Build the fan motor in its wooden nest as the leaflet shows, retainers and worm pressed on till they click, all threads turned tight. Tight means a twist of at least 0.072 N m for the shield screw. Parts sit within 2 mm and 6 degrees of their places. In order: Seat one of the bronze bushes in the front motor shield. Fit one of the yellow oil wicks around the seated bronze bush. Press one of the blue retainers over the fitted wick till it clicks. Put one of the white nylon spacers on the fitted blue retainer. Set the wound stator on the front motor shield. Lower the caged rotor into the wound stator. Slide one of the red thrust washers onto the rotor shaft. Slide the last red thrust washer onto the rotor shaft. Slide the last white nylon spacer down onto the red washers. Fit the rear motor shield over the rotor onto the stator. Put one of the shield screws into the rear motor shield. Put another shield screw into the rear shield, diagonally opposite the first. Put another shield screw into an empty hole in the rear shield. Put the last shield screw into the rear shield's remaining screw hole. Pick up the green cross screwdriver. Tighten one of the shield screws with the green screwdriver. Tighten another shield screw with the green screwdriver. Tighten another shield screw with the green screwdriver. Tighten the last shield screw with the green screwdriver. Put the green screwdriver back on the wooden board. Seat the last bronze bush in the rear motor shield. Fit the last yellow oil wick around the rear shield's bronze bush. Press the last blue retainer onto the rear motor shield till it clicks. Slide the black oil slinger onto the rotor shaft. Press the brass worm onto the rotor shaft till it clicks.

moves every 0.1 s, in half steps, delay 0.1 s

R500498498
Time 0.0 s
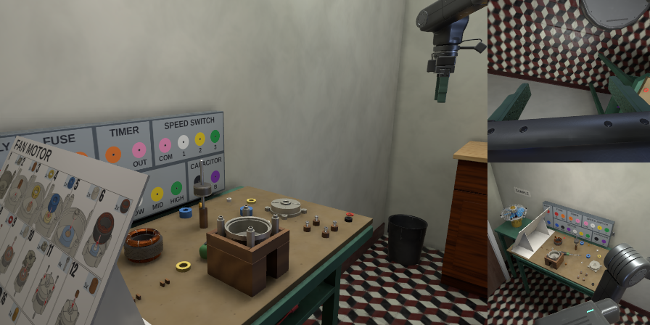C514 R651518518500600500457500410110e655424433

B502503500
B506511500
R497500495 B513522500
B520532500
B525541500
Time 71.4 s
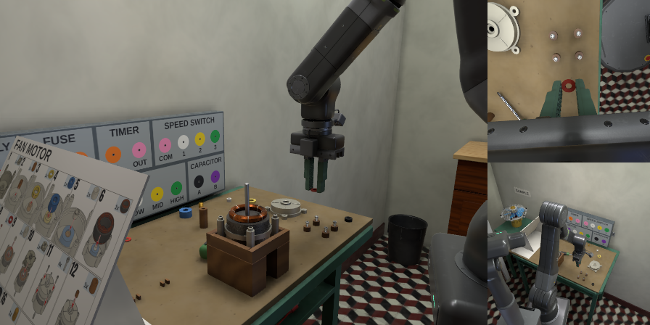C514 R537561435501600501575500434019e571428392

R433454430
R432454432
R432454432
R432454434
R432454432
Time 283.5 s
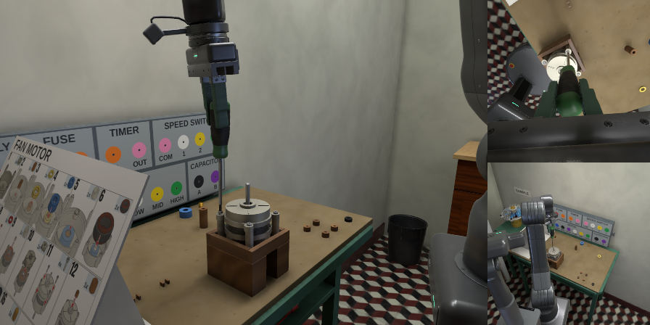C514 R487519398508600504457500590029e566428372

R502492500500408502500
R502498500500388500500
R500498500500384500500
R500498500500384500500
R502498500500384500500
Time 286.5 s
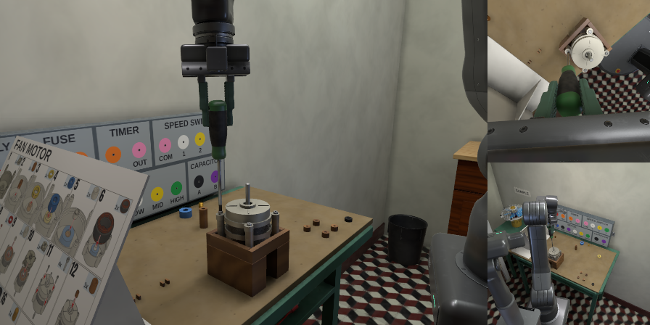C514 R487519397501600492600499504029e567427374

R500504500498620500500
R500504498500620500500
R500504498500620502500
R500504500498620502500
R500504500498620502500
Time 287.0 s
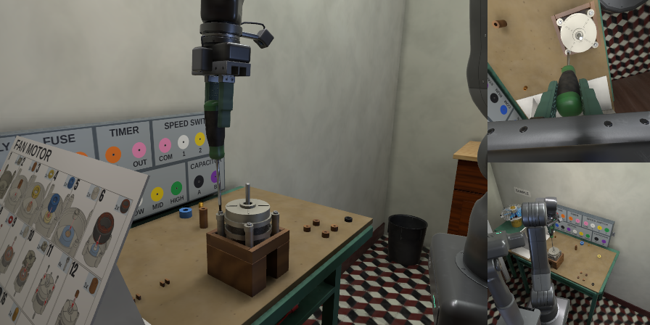C514 R487519397493600496550500413029e572425373

R500504500498620502500
R500504498500620502500
R500504500500620502500
R500504500498620502500
R500504500498620502500
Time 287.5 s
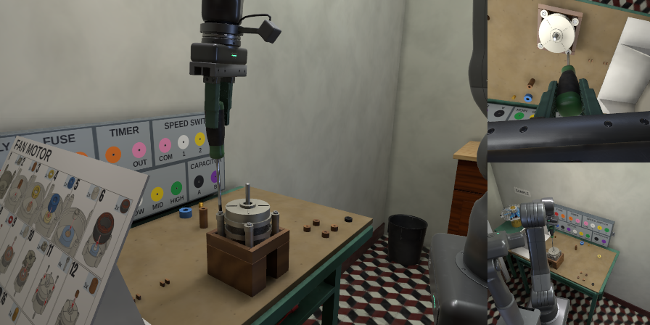C514 R487519398493600505447500415029e573425371

R500504500500620502500
R502504500500620502500
R502504500500620502500
R502504498500620502500
R502504498500620502500
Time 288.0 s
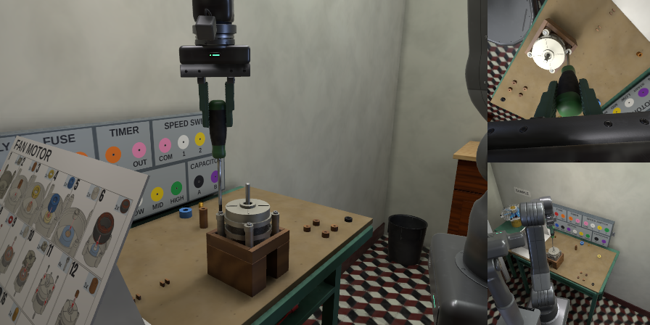C514 R487519398501600508400500508029e570426371

R502504498500620502500
R500504500500620502500
R500504500500612502500
R502496500500566502500
R502488498502510502500
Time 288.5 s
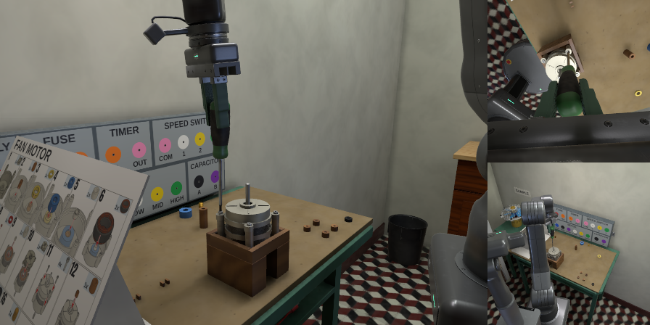C514 R487519398508600504455500589029e565427372

R502488498500452502500
R502494500500408502500
R502498502500388500500
R502496500500384500500
R502498500500384500500
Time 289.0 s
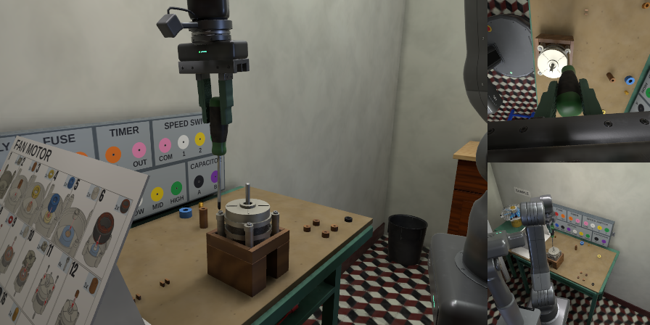C514 R487518398503600508410500544029e568426371

R502498500500384500500
R500498500500384500500
R500498500500384500500
R502498500500384500500
R502498498500382500500
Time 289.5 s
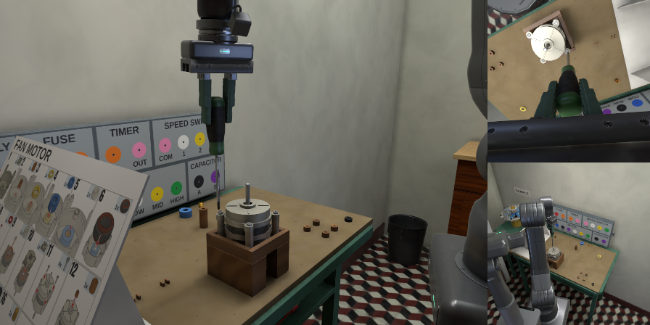C514 R487518398494600507419499442029e572425371

R502498498500382500500
R502498500500384500500
R502500500500384500500
R502500498500384500500
R502498498500384500500
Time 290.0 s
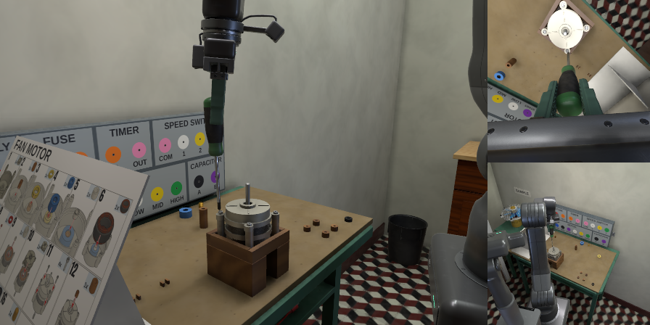C514 R487518397492600498513499401029e574425372

R502498498500382500500
R502498500500382500500
R504498501500384500500
R504498501500384500500
R504498501500382502500
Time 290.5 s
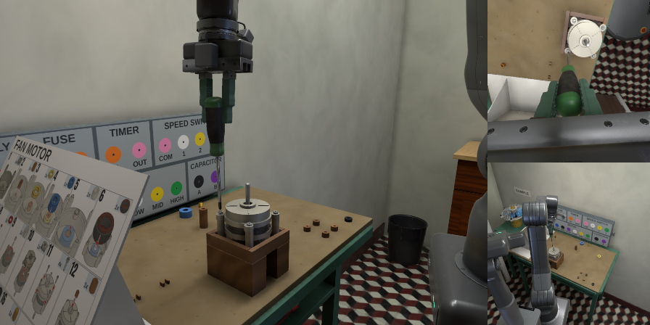C514 R487518397498600491593499464029e570426373

R502498500500382502500
R502500500500392500500
R502508498500432500500
R502514498500474500500
R504510501
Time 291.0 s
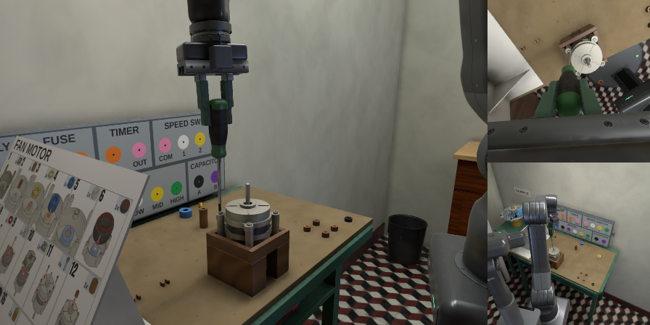C514 R487519397505600493589499546029e566427374

hold
hold
hold
R502504498500550500500
R500504498500598500500
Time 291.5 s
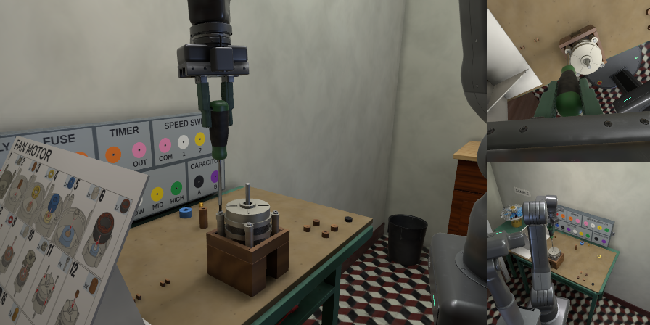C514 R487519397505600492590499544029e566427374

R502504500500618500500
R502504500498620500500
R502504500498620502500
R500504498500620500500
R500504498500620500500
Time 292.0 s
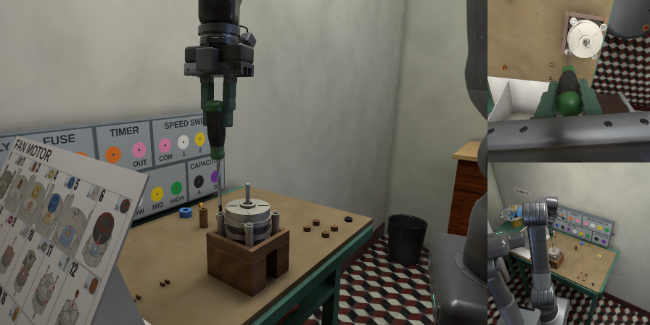C514 R487519397495600493582500443029e570426373

R500504500498620500500
R500504500498620502500
R500504498498620502500
R500504498500620502500
R500504500498620502500
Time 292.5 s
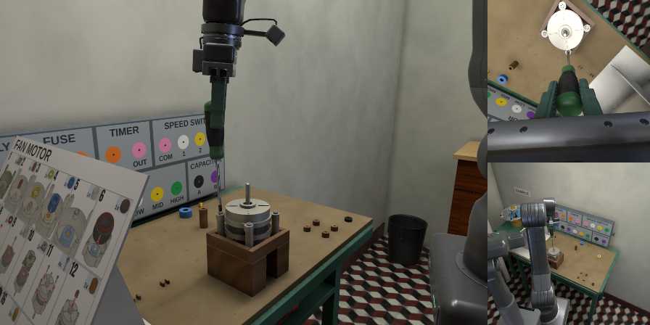C514 R487519398492600501487500401029e573425372

R500504500498620502500
R500504500498620502500
R502504498500620502500
R502504498500620502500
R502504500500620502500
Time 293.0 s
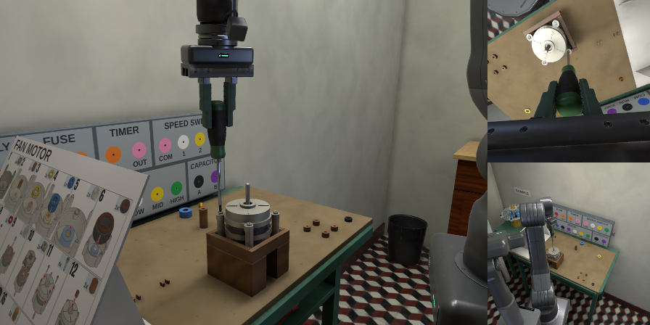C514 R487519398497600509406501465029e571425371

R502504500500620502500
R502504500500620502500
R502506498500620502500
R502506498500620502500
R500504498500612502500
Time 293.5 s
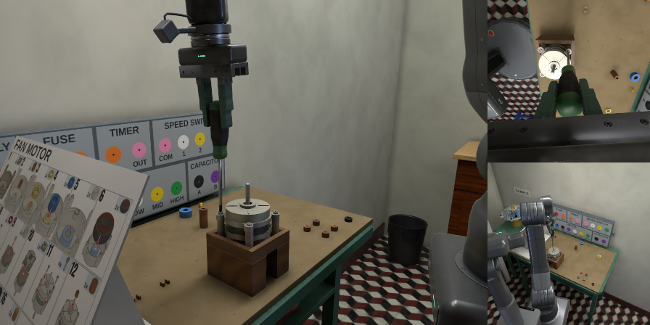C514 R487519398506600507426500567029e567427371

R500496500500566502500
R500490500500510502500
R502488500500452502500
R504492501500408502500
R502496500500388500500
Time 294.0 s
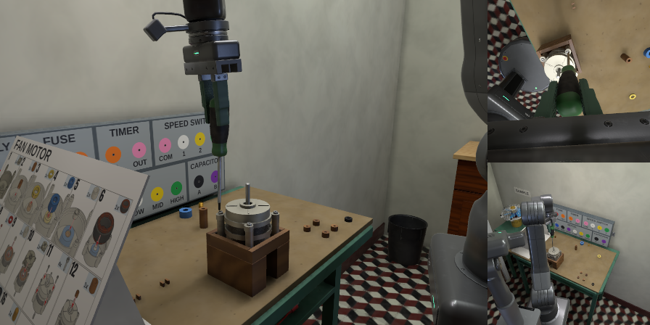C514 R487518398507600506436500577029e566427371

R502498500500384500500
R502500500500384500500
R502498498500384500500
R502498498500384500500
R502498500500384500500
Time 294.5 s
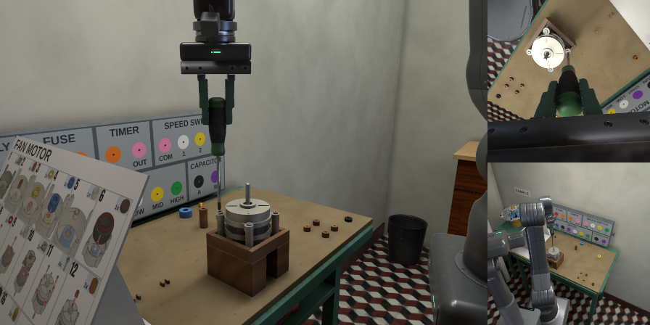C514 R487518397498600509402499481029e571426371

R502498500500382500500
R502498500500382500500
R502498500500384500500
R502498500500384500500
R500498498500384500500
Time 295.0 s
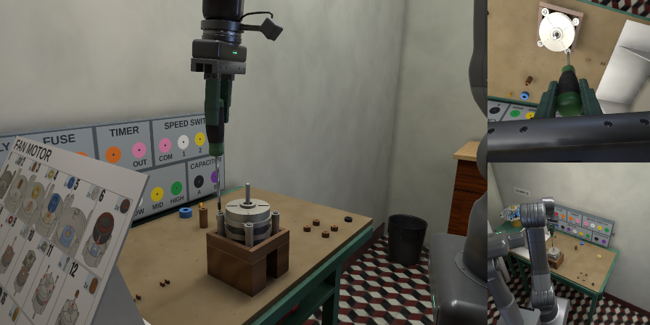C514 R487518397491600502470499404029e574425371

R502498498500384500500
R502498500500382500500
R502498500500382500500
R502500500500384500500
R504500499500384500500
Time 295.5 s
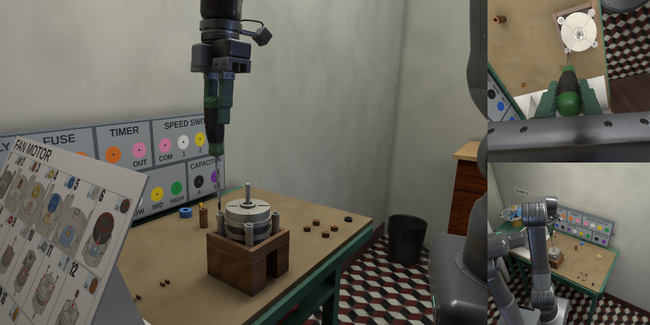C514 R487518397494600493570499429029e572425373

R502498500500384500500
R502498500500384500500
R504498501500382500500
R504500499500390500500
R502506500500432502500
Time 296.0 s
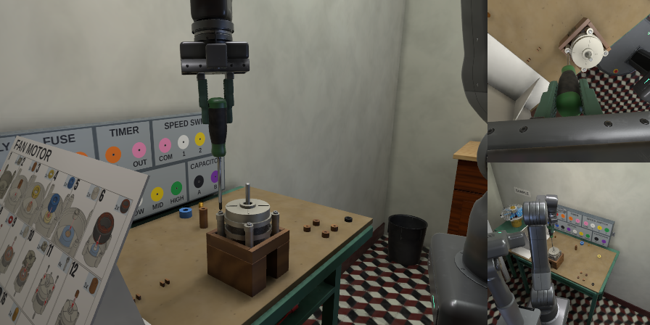C514 R487518397504600492596499528029e567427374

R502512500500474502500
R504510501
hold
hold
hold
R500504500498550500500
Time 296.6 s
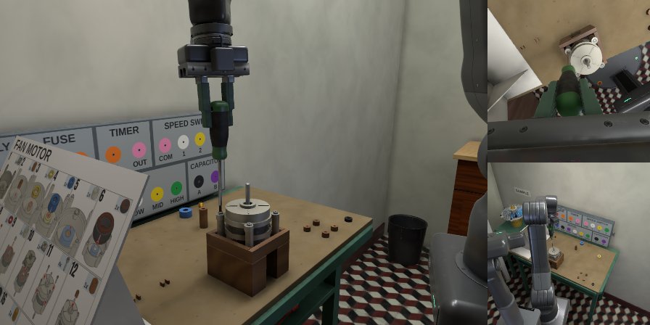C514 R487519397504600493588500547029e566427374

R500504500498598500500
R500504498500618500500
R500504498500620500500
R500504498500620500500
R500504500498620502500
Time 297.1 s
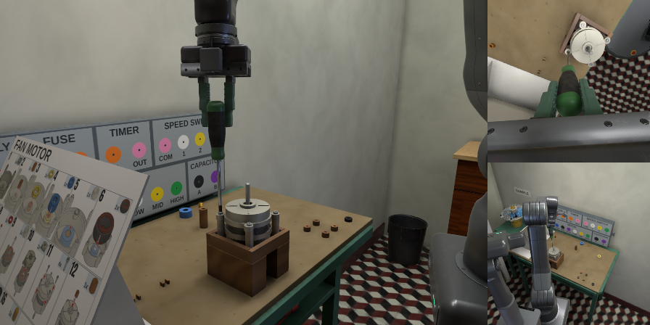C514 R487519397498600492596499472029e569426374

R500504500498620502500
R500504500498620502500
R500504498500620502500
R500506498500620502500
R500506500498620502500
